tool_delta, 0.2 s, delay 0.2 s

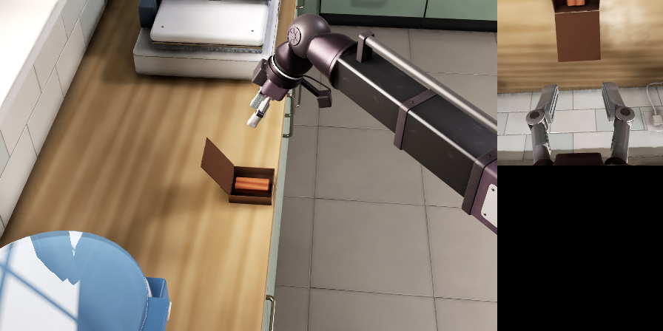R -2 848 994, -47 88 5, -11 0 -99, 42. Camera 1057, -1 70 71, 100 2 0

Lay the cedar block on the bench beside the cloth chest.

R522500542500498500500
